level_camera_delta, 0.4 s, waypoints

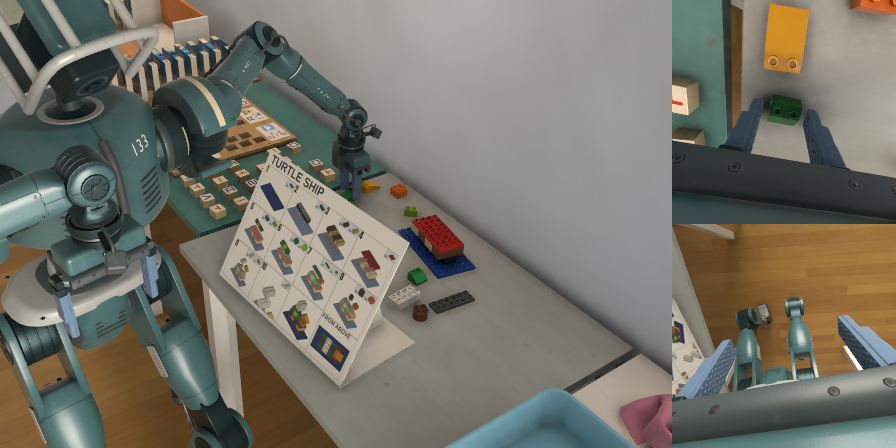R -299 683 785, 0 100 0, -73 0 -69, 110. L 47 1010 1616, 0 100 0, 49 -1 -87, 45. Base. Camera 1795, 1 57 82, 100 -1 0

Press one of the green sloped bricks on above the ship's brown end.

R500500500 L500507500500498500500 B500500500
